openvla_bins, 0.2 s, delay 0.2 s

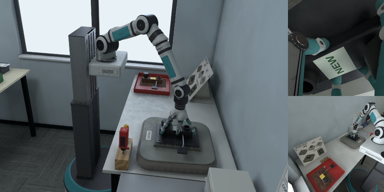R 189 196 1448, -6 89 46, -2 -46 89, 58, tips 0 -30 146, 89 -31 145, 25 36 146, -21 31 146, -98 -31 141. Base. Camera 948, 5 -89 -45

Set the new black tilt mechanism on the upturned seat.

128 130 129 128 128 128 70 128 128 128 128 128 128 129 128 128 127 127 128 128 128 128 128 128 128
